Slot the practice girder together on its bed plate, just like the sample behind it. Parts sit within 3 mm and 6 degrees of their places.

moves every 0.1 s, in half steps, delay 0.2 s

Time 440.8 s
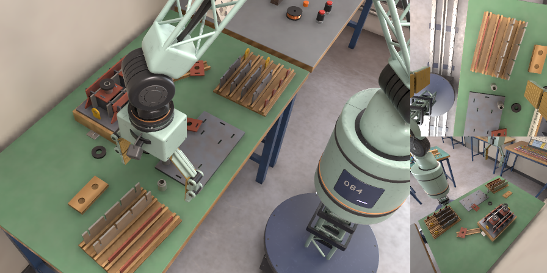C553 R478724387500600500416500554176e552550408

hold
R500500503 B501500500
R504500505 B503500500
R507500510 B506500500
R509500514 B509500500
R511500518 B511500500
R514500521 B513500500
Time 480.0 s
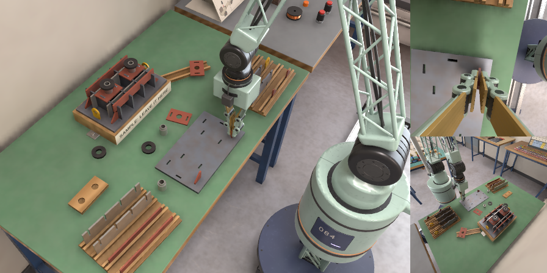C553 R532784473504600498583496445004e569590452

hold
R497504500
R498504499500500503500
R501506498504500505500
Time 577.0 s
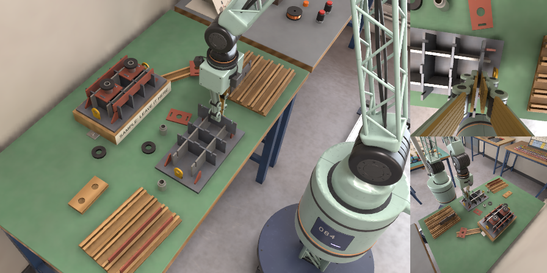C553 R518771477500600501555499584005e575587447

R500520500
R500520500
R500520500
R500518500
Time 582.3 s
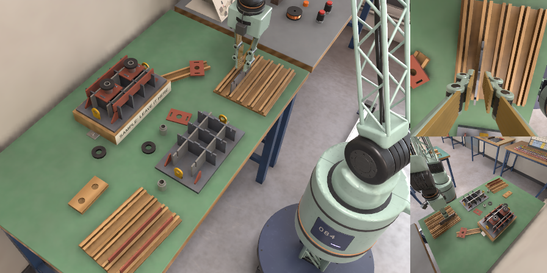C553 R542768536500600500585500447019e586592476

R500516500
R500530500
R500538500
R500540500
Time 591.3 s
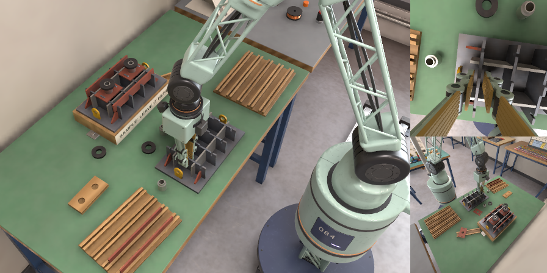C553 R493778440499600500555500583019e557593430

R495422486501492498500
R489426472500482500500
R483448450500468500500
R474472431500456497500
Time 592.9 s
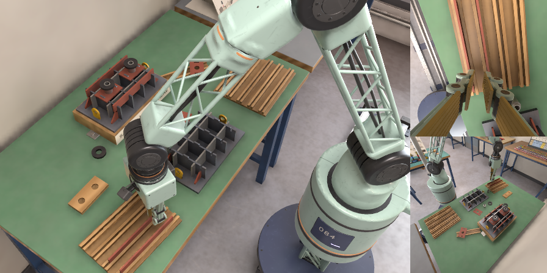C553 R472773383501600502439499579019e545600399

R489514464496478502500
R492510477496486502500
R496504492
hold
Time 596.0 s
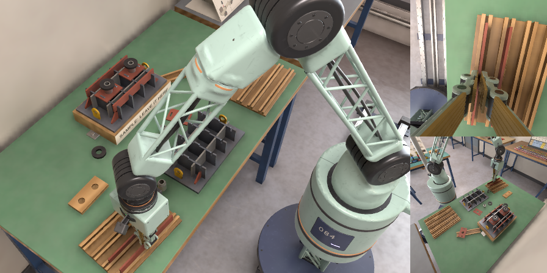C553 R468780373500600500422500563004e541603395

R533446552500498500500
R545464573
R555474586501496498500
R558482593
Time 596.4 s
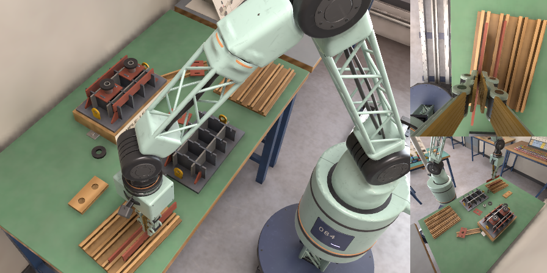C553 R475767383499600499422500562004e553595402

R559482591502496497500
R559484591
R561486593505498496500
R559488594505496496500
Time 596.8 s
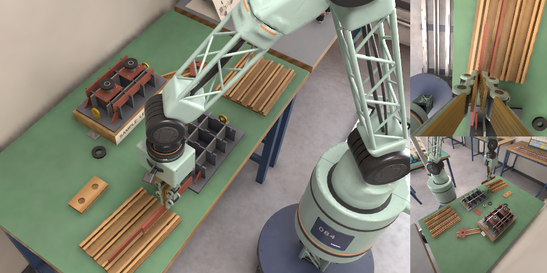C553 R485764400499600497420501560004e564589413

R559490594
R559492594505496496500
R559492594
R559490594506496499500
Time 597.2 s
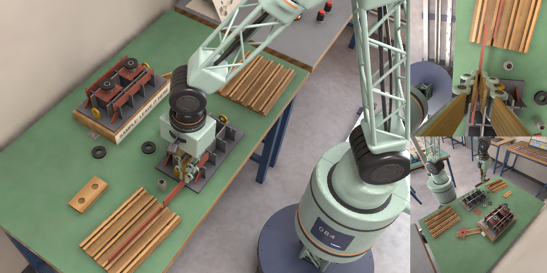C553 R498762419499600497419501559004e574585422

R556490592
R555496583505498496500
R547506575506498495500
R535518556
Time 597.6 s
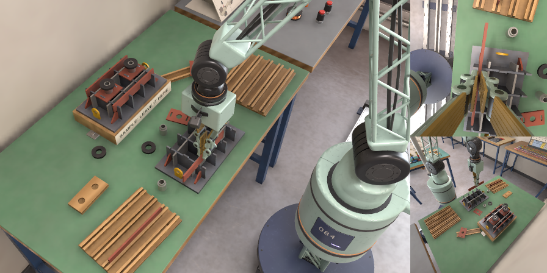C553 R510760439498600497418500557004e584582429

R525524541507498498500
R515522526
R509514514
R504506505
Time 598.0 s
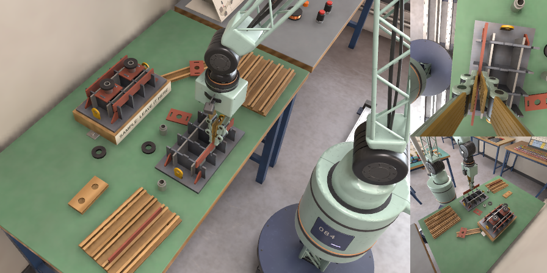C553 R517764450499600499417500555004e583583432

hold
hold
hold
R499504502
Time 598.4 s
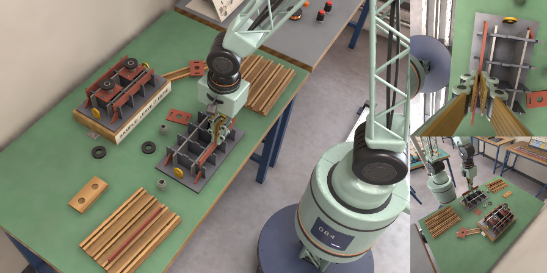C553 R518765451500600501417499555004e582583432

R499510502
R499514502
R500514500
R500514500
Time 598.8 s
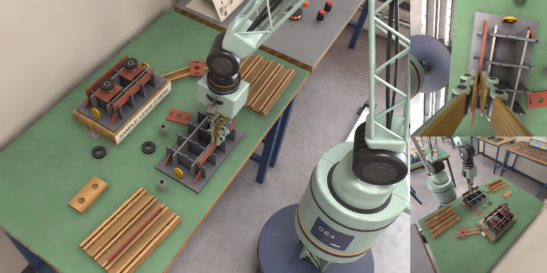C553 R518767451500600500417500555004e580584433

R500512500
R500512500
R500512500500500500500
R500510500
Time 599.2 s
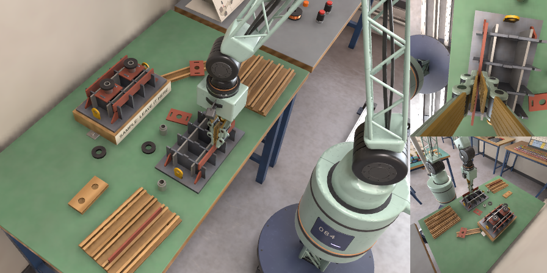C553 R518770451500600500417500555004e577585434

R500508500
R500508500
R500506500
R500502500
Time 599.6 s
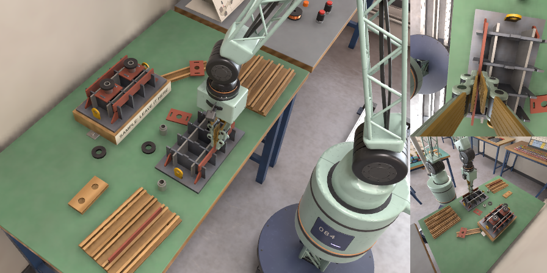C553 R518772451500600500416500555004e575585435

hold
hold
hold
R500498500
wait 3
R500500500500500500510
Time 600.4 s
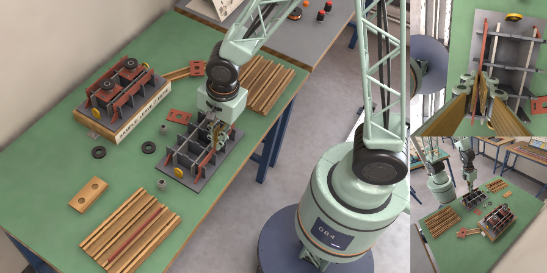C553 R518773451500600500416500555004e575586435

R500500500500500500508
hold
hold
hold
hold
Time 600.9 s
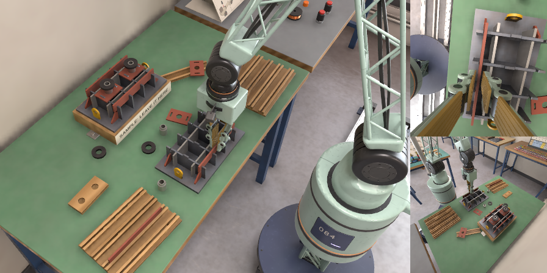C553 R518773451500600500416500555014e574585435

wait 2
R500490500
R500478500
R500454497
R493438492
R480434473
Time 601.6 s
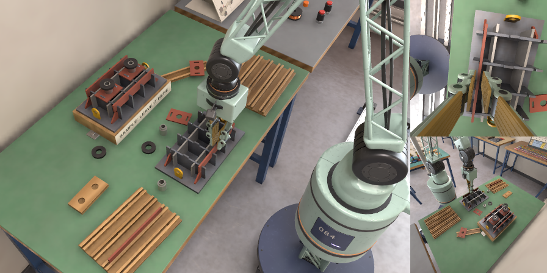C553 R518766451499600500417499555014e580584433

R463448455500502500500
R449478437
R439502427498502499500
R431522419497504498500
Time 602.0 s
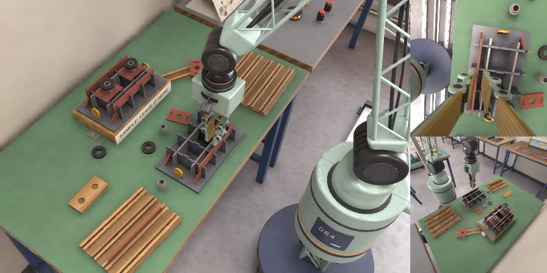C553 R511757443499600501417498556014e586582428

R432526414
R430530413496504502500
R430530413
R430530413495502504500
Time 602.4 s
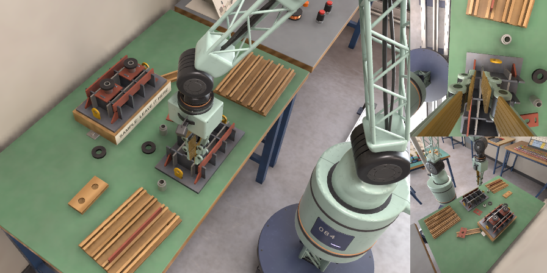C553 R497762425501600502419500558014e571586421

R430528413495504504500
R432528414
R432530414495504504500
R430530413
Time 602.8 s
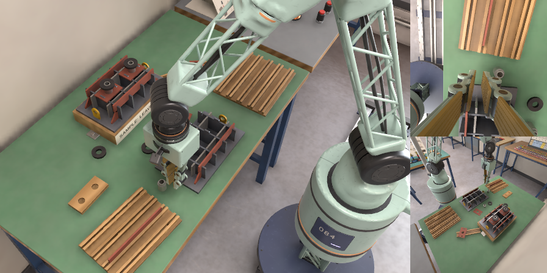C553 R481768406501600502420500560014e557592413

R432530414496502502500
R437528421496502502500
R443524430495504504500
R453520443
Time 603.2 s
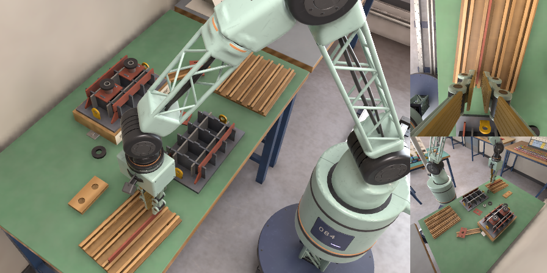C553 R467774389502600502422500562014e544600404

R465516454
R476512469
R486508482
R493504492
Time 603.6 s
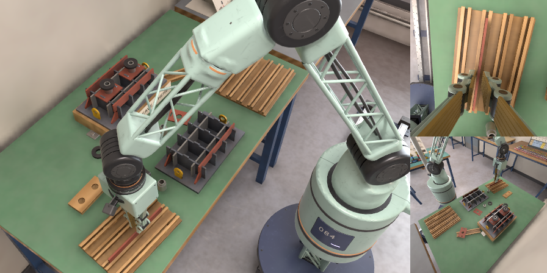C553 R460776380501600501422500563014e537605398

hold
hold
R501506498
R498514499
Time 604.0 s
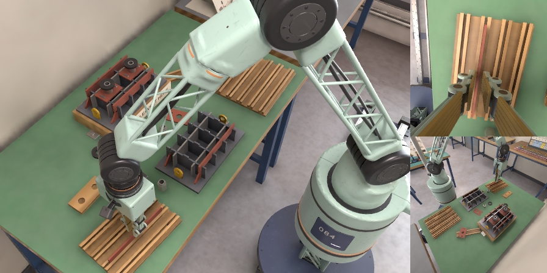C553 R460777380500600500422500563014e537605398

R498524499
R500528500
R500524500
R500514500
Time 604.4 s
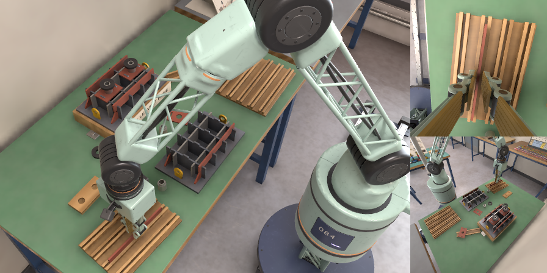C553 R460781380500600500422500563014e534607398

R500506500
hold
hold
hold
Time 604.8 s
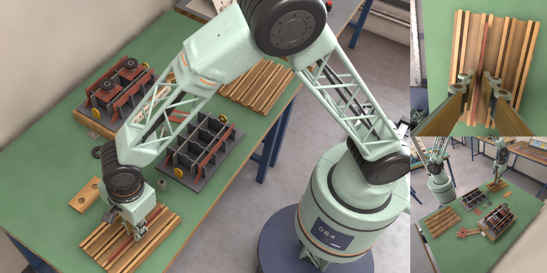C553 R460783380500600500422500563014e533608397

R500500500500502500486
hold
hold
hold
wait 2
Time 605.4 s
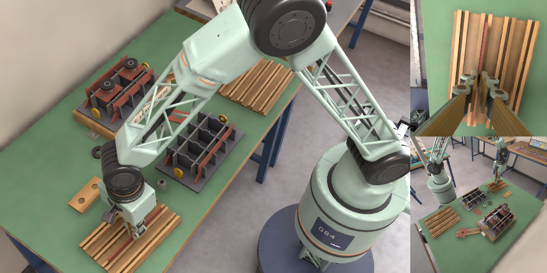C553 R460783380500600500423500564004e533608397

R500488500
R500474500
R502450504
R503434512
R514434535500498497500
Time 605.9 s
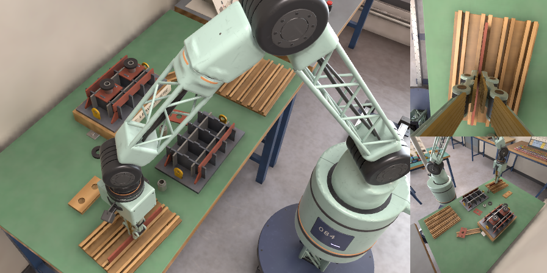C553 R460778380500600500423500564004e537605398

R523446557
R530464580500498500500
R538474596500496500500
R540482604
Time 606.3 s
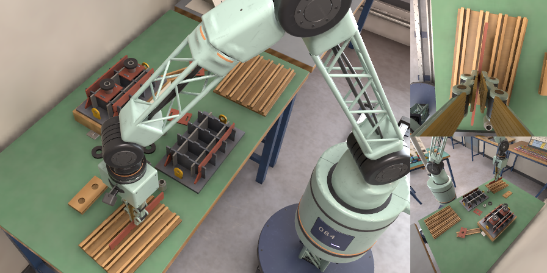C553 R463767388500600499422501563004e546598406

R541484605504496498500
R542486604
R541486603504496498500
R541488603
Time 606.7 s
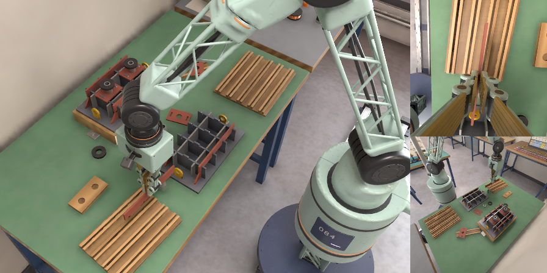C553 R472763413499600498420500560004e555593417

R540490604504498498500
R541492605507496498500
R541490605
R541490603504496498500
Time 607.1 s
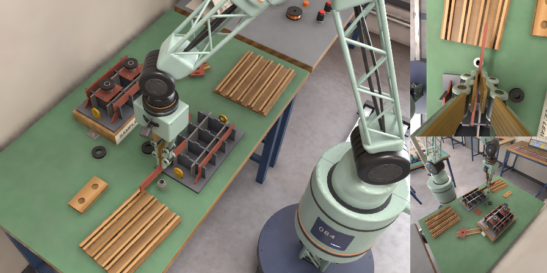C553 R480761431499600498419500559004e562590427

R541492603
R537498595504498498500
R532504584
R524516565507498498500
